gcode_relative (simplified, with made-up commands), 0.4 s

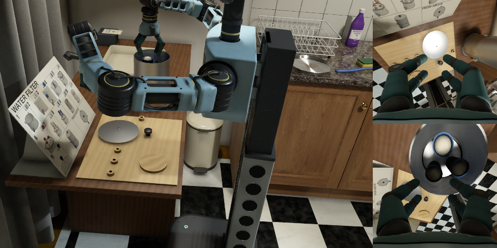R 380 -295 1071, 0 1 -100, -87 -49 -1, 55, tips 18 -36 131, 19 36 131, -19 36 131, -19 -36 131. L 487 43 1069, -5 -34 -94, -15 -93 34, 28, tips 19 22 131, 19 -22 131, -19 -22 131, -19 23 131. Base. Camera 55 1160 1681, 8 -84 -54, -99 -14 7

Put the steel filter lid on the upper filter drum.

T1 G91 G1 X38.9 Y63.4 Z-7.4 A5.1 B3.9 C5.2 S55.6
T2 G91 G1 X-22.8 Y-10.7 Z-45.8 A3.5 B6.9 C34.8 S55.6
T2 M100 (thumb) 0.0 8.0 0.0
T2 M100 (index) 0.0 -7.0 0.0
T2 M100 (middle) 0.0 -8.0 0.0
T2 M100 (ring) 0.0 7.0 0.0
